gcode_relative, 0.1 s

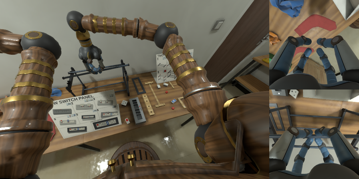R 657 128 1118, -1 -1 -100, 64 77 -1, 17, tips 0 -19 178, 18 -2 178, -2 17 178, -18 1 177. L 512 663 1148, 0 0 -100, 0 -100 0, 30, tips 0 25 179, 25 0 179, 0 -25 179, -25 0 179. Base. Head -13 51. Camera 112 -14 1534, 60 -14 -78, -23 -97 0

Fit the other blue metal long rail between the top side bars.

T1 G91 G1 X0.7 Y4.0 Z-7.9 A0.0 B0.0 C-0.6 S2.2
T2 G91 G1 X0.0 Y0.0 Z0.0 A0.0 B0.0 C0.0 S29.9
